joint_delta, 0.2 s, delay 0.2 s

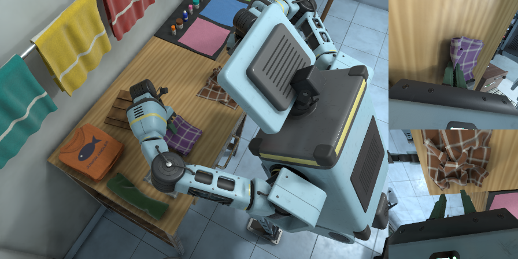R joints 137 50 -76 118 106 -106 -28, 448 -218 896, -1 0 -100, 99 17 -1, 35. L joints 137 24 -99 71 122 -108 -41, 538 155 826, -50 0 -87, -87 0 50, 4. Torso joints 231. Base. Camera 180 563 1811, 26 -40 -88, -86 -51 -2

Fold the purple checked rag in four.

R500500500499500500499500 L501479477457517492474501
